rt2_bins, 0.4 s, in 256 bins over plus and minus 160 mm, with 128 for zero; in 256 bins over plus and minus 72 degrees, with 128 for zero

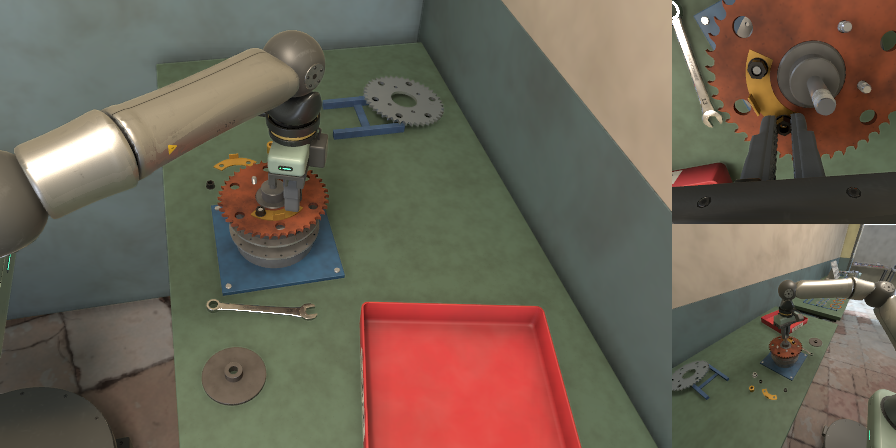R 601 -15 128, 0 0 -100, 34 94 0, 11. Camera 487 -669 777, 18 66 -73, 97 -22 4

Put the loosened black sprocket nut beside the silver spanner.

0 128 128 133 128 128 128 255
